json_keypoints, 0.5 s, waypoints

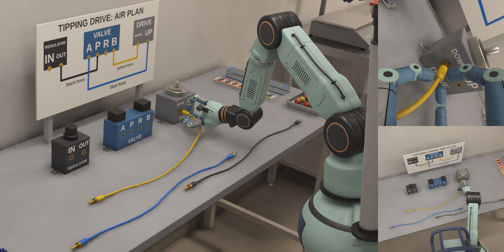R 512 -407 898, 89 -36 -29, -19 -86 48, 22, tips 0 -19 132, 17 9 132, -17 9 132. Base. Camera 76 1590 1769, 19 -89 -41, -96 -25 9
{"arm": {"points": [405.6, -364.1, 933.1, 516.0, -389.2, 888.1, 507.9, -425.6, 908.3], "thumb": [0.0, -19.4, 132.4], "index": [16.6, 9.3, 132.4], "middle": [-16.7, 9.5, 132.4]}, "base": [0.0, 0.0, 0.000]}

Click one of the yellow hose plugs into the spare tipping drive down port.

{"arm": {"points": [408.4, -361.5, 933.2, 517.9, -390.5, 890.4, 511.7, -418.5, 905.9], "thumb": [0.0, -14.4, 132.4], "index": [12.6, 7.2, 132.4], "middle": [-12.7, 7.5, 132.4]}}
